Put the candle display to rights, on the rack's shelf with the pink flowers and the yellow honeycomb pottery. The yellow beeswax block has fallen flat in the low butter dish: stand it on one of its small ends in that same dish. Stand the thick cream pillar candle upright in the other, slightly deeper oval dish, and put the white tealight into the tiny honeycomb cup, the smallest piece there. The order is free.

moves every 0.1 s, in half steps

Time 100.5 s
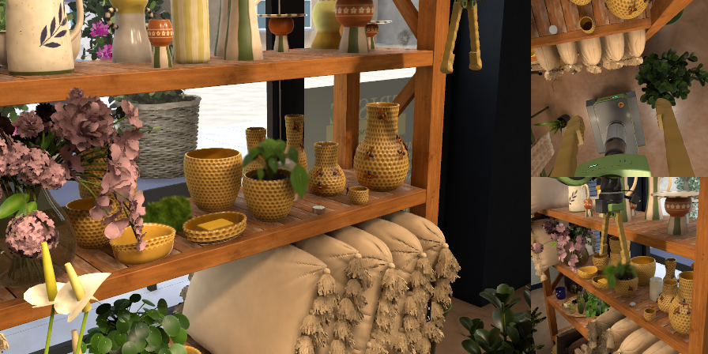C514 R602530593501600500576500565096e662435464

R501498498500500500490
R498504501
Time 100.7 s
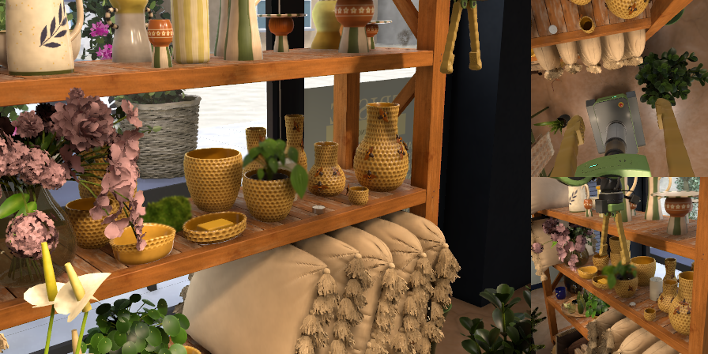C514 R602530593501600500576500565096e662435464

R493516506502500501500
R485536514503498503500
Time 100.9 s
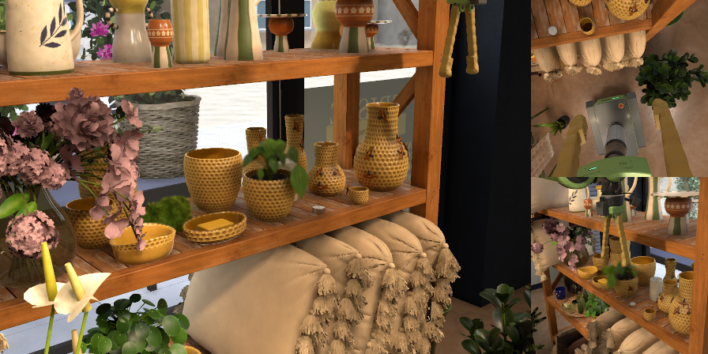C514 R601532594500600501576499565086e662435465

R477554523503498505500
R467574532506498507500
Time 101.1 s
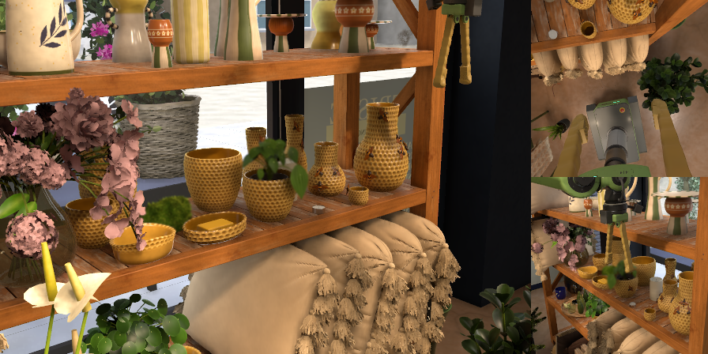C514 R599537596499600501575500566086e660434469

R460588536508498508500
R458594538509496510500
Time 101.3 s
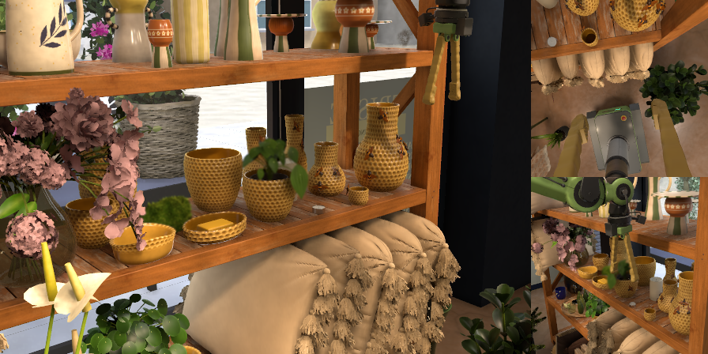C514 R595547600496600504575500566086e658434475

R457596540507496511500
R453590539509496510500
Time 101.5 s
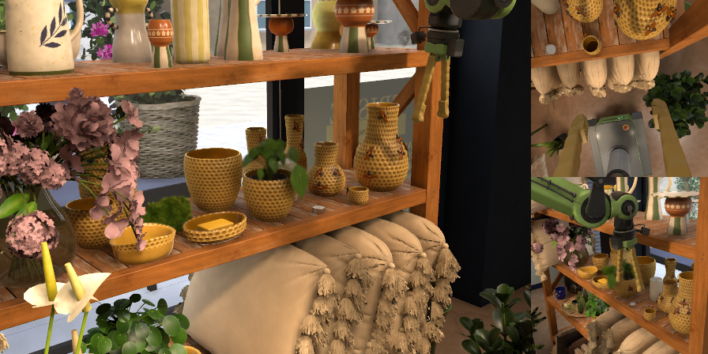C514 R590557604493600507574501568086e654434482

R444582538511496511500
R433566534514494515500
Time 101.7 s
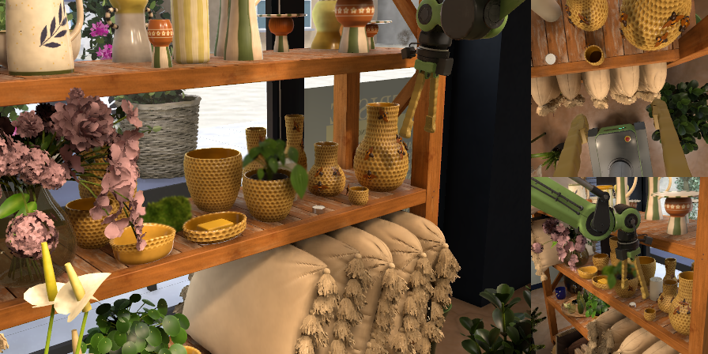C514 R584566608489599510573501569086e650435490

R420550534516492521500
R404532530521490525500
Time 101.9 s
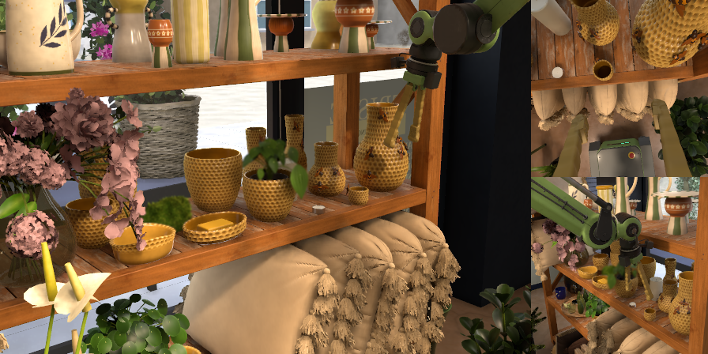C514 R573573613480597517570502571086e646436495

R394518528524490529500
R389510527525488531500
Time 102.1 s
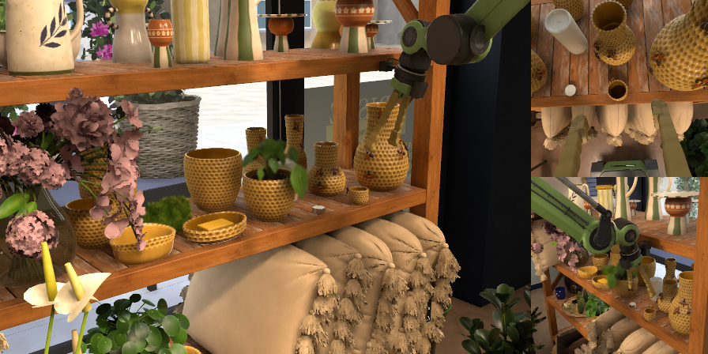C514 R562575616470592524567502574086e643437499

R385508528525488531500
R385508528527488530500
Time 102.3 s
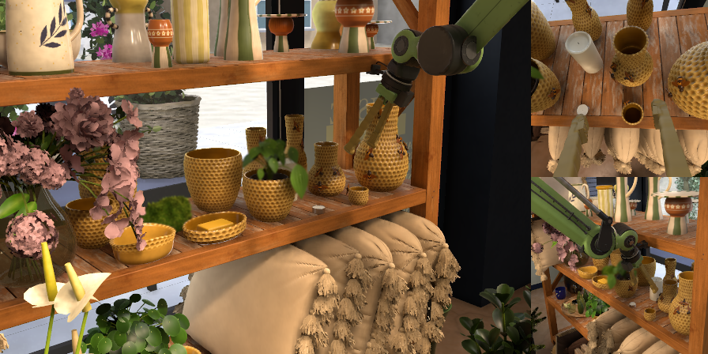C514 R550577619460586531563502577086e640438503

R385506526527488530500
R395506524524488529500
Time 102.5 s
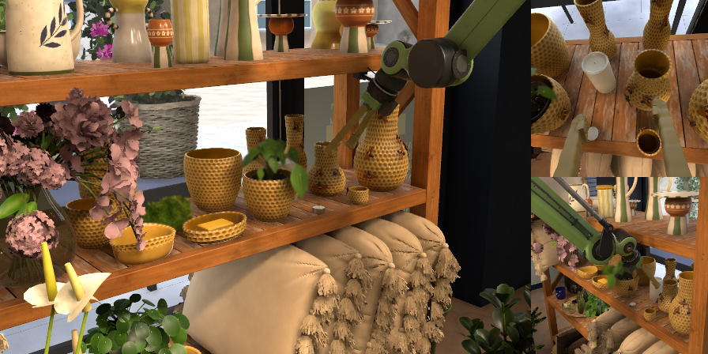C514 R538578622450579536560501580086e635439507

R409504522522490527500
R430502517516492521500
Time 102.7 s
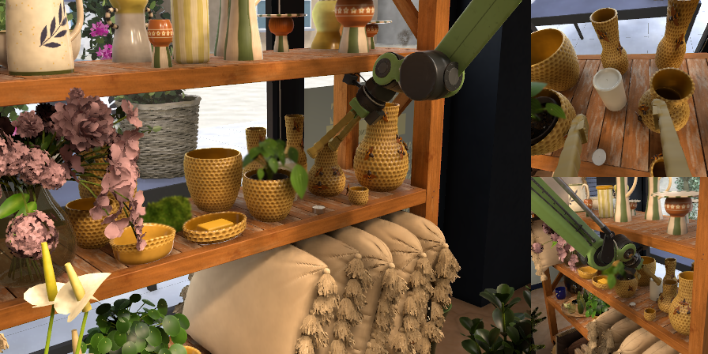C514 R531579624444573539558501582086e631442512

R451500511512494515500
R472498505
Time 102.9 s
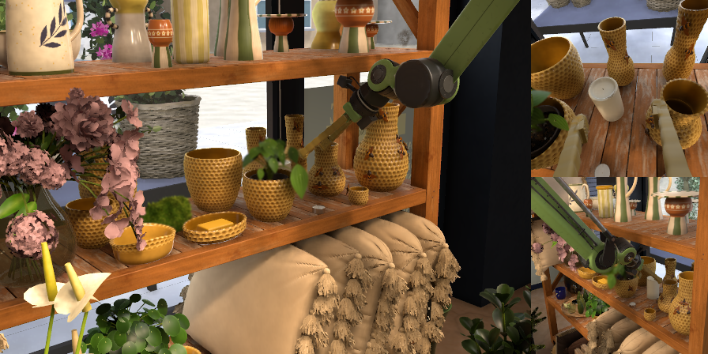C514 R524579626438567541556500583086e628443515

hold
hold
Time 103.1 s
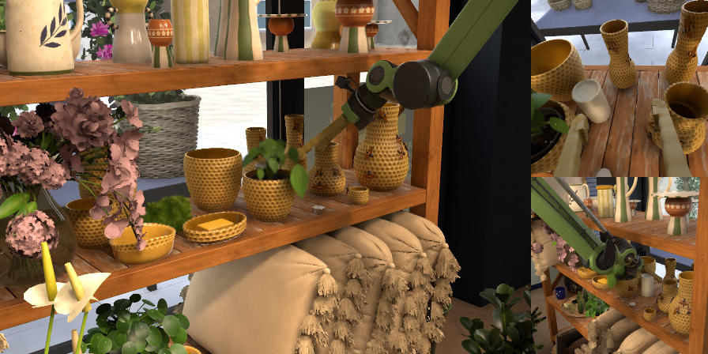C514 R523579626438567541556500583086e627444516

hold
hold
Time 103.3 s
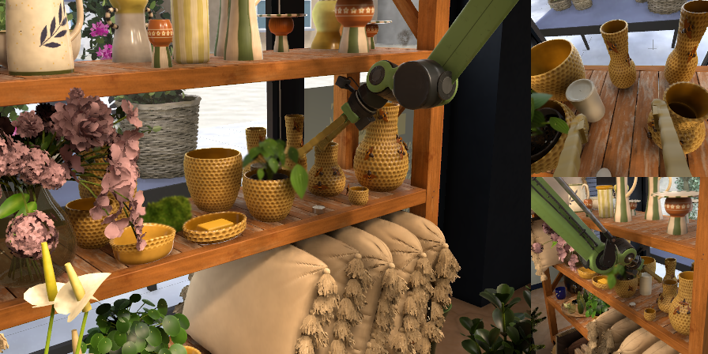C514 R523579626438567541556500583086e627444516

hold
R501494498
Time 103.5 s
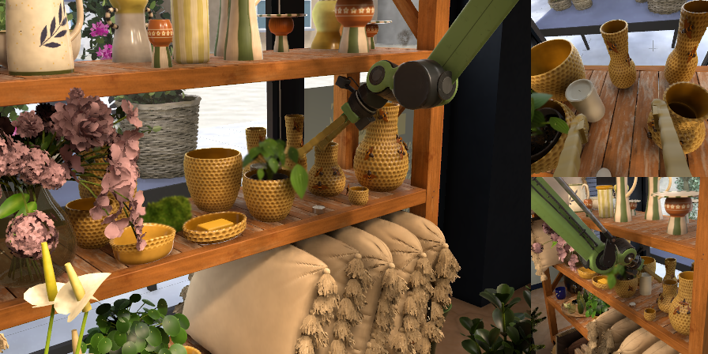C514 R523579626438567541556500583086e627444516

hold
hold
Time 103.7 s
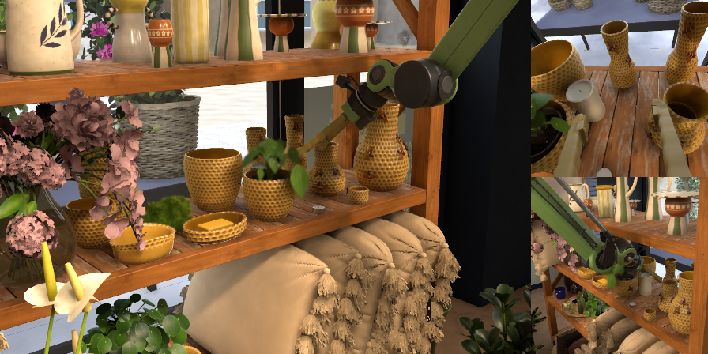C514 R523579626438567541556500583086e627444515

hold
R500504500501496502479
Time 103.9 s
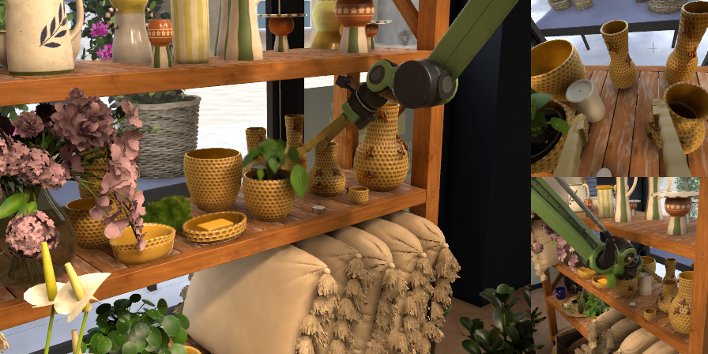C514 R523579626438567541556500583086e627444515

R497512503501492502500
R491524506501484502500
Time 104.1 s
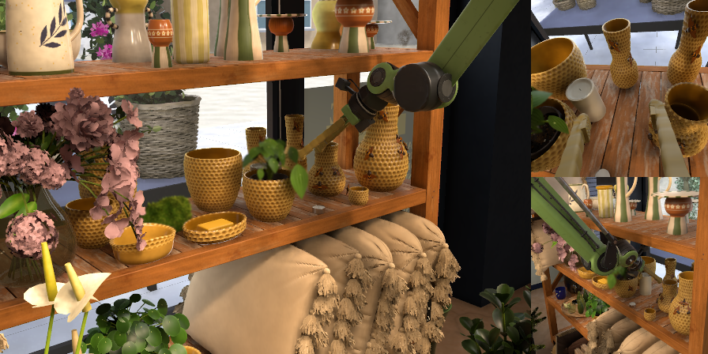C514 R523581626436566539552500585076e626444517

R485534506503478503500
R479542508503472505500
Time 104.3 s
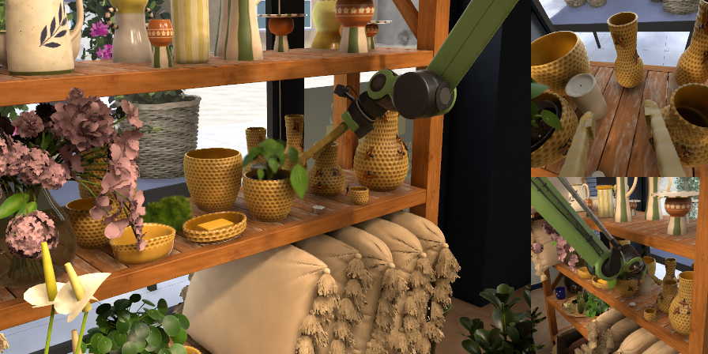C514 R521584627433565535547500588065e624447522

R470544506501466504500
R465538501501464504500
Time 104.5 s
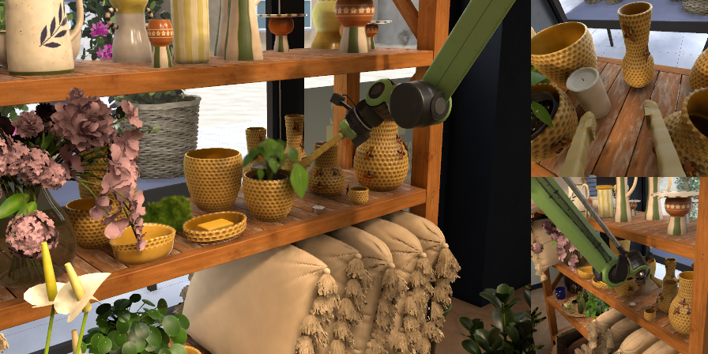C514 R517590628427564525533500594065e621451529

R462530496501466504500
R460522490501468504500
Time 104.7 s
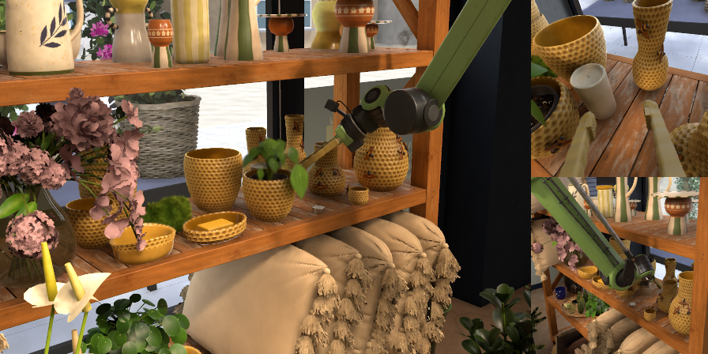C514 R513593627424562517521500598065e618454534

R463516491501472502500
R473510493501480502500
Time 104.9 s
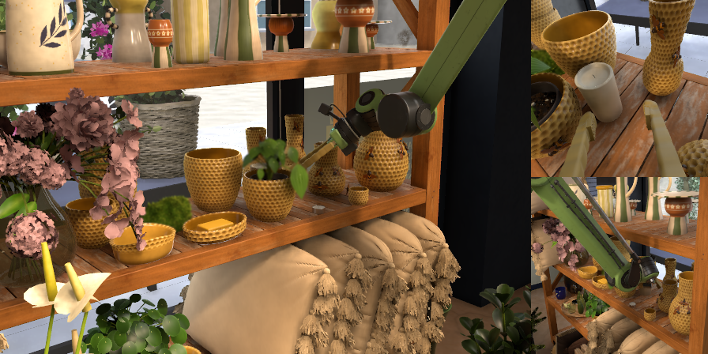C514 R509595626422562510512500599065e616458538

R484506494501488502500
R493500496501494502500
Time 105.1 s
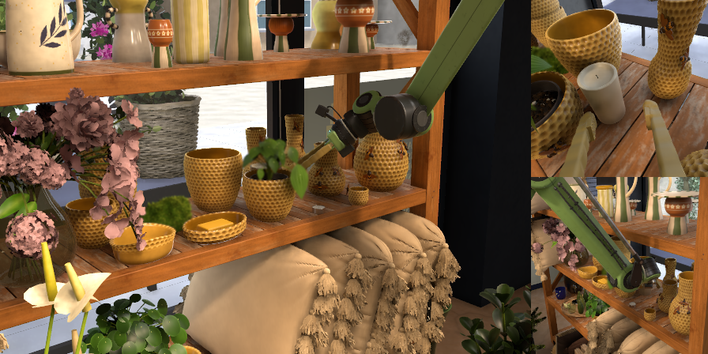C514 R508596626421561507509499600065e615459540

hold
hold
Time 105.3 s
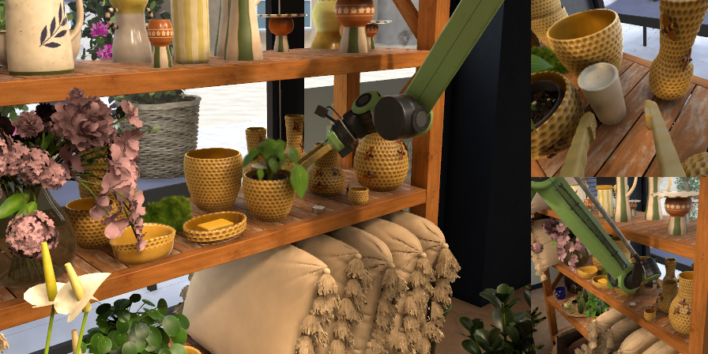C514 R508595626421561507508499600065e614459540

hold
R498502499
